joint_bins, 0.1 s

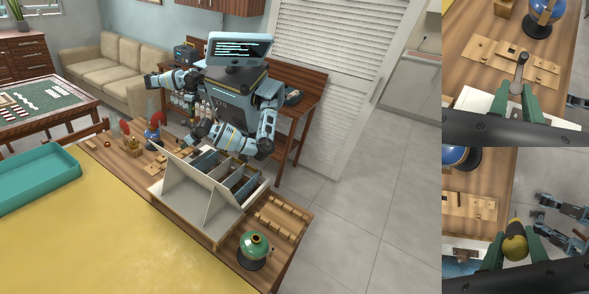R joints 111 32 -67 136 -77 107 172, 308 -118 229, 1 0 -100, -92 -39 0, 32. L joints 89 31 -61 103 -99 73 -18, 511 23 152, 10 -60 -79, -99 -15 -1, 21. Torso joints 419. Base. Camera 1250 805 942, -65 -47 -59, -63 78 7

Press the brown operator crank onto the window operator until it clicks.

128 128 128 128 128 128 128 0 127 137 132 138 137 131 123 1 128 128 128 128
